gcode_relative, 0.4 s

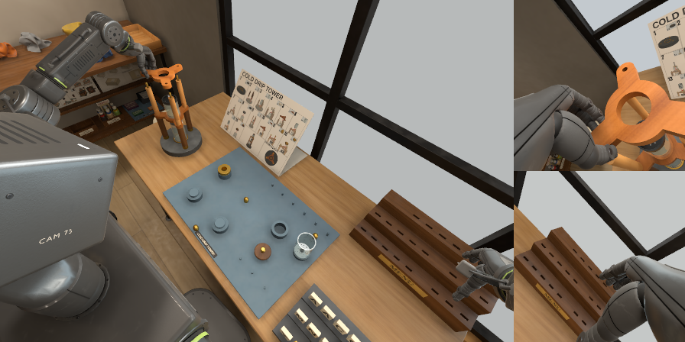R 519 -441 335, 0 0 -100, 100 0 0, 81, tips 13 -10 103, 18 89 104, 3 90 105, -11 90 102, -24 88 86. L 505 599 364, 3 -3 -100, -88 -47 -1, 25, tips 12 -19 105, 17 -57 106, 3 -56 105, -11 -54 103, -23 -53 92. Base. Camera 141 -205 820, 48 39 -78, 66 -75 3

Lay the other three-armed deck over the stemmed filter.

T1 G91 G1 X0.0 Y0.3 Z0.1
T2 G91 G1 X0.6 Y9.5 Z-12.2 A0.1 B0.0 C2.2 S10.0
